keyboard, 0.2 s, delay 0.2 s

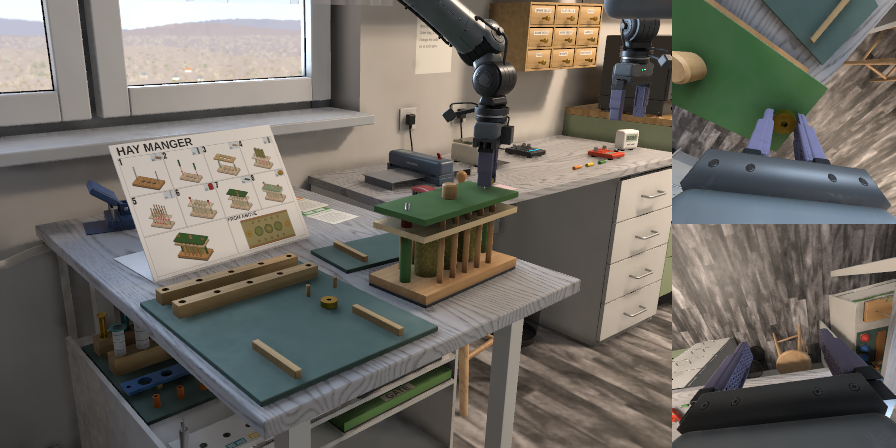R 728 211 1574, 0 100 0, -81 0 -58, 94. L 321 312 1301, 0 100 0, 44 0 90, 31. Base. Camera 1253, 0 30 95, 100 0 0

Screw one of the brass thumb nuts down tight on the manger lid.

L> e23 x10
